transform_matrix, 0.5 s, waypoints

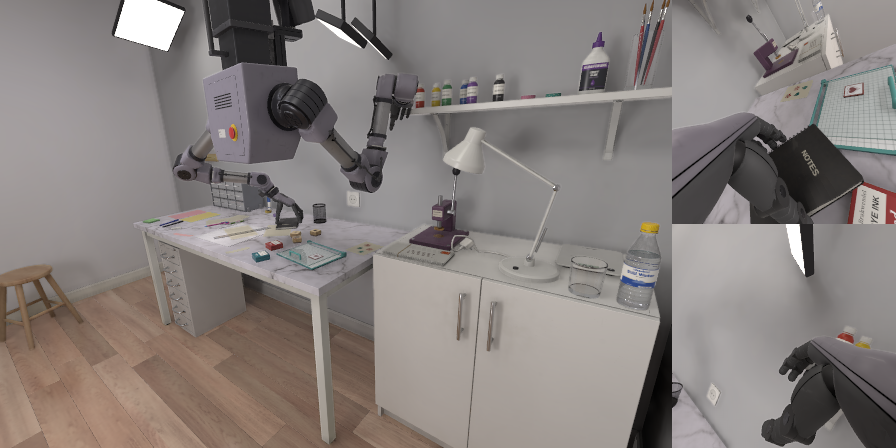R 550 -94 1284, 26 50 -83, 73 46 50, 62, tips 15 8 124, 24 85 125, 5 85 125, -14 85 122, -36 86 109. L 286 319 860, 1 -3 -100, -74 67 -3, 96, tips 15 10 124, 26 -103 125, 5 -102 125, -16 -102 122, -37 -91 108. Base. Camera -487 -972 1270, 61 74 -28, 76 -65 -5
right matrix: -0.628 0.734 0.258 0.550 0.737 0.455 0.500 -0.094 0.249 0.504 -0.827 1.284; gripper: 0.062; thumb: 0.015 0.008 0.124; index: 0.024 0.085 0.125; middle: 0.005 0.085 0.125; ring: -0.014 0.085 0.122; little: -0.036 0.086 0.109
left matrix: -0.673 -0.739 0.013 0.286 -0.739 0.673 -0.029 0.319 0.012 -0.029 -0.999 0.860; gripper: 0.096; thumb: 0.015 0.010 0.124; index: 0.026 -0.103 0.125; middle: 0.005 -0.102 0.125; ring: -0.016 -0.102 0.122; little: -0.037 -0.091 0.108
base: 0.000 0.000 0.000

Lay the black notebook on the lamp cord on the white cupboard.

right matrix: -0.628 0.734 0.259 0.550 0.738 0.455 0.499 -0.094 0.248 0.504 -0.827 1.284; little: -0.037 0.086 0.109
left matrix: -0.660 -0.751 0.023 0.278 -0.752 0.659 -0.031 0.313 0.008 -0.038 -0.999 0.866; gripper: 0.083; thumb: 0.016 -0.011 0.127; index: 0.025 -0.093 0.128; middle: 0.005 -0.094 0.125; ring: -0.016 -0.101 0.122; little: -0.038 -0.094 0.107
